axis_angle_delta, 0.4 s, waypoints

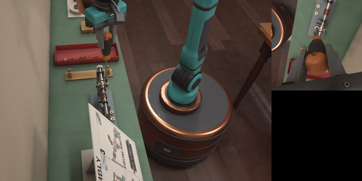R 600 221 1178, 0 0 -100, 94 34 0, 31. Camera 783 827 1684, -29 -59 -75, -93 36 8

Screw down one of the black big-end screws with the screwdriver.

position: -0.1 -0.1 0.4; rotation: -0.01 0.01 1.00 21.5; gripper: 0.0
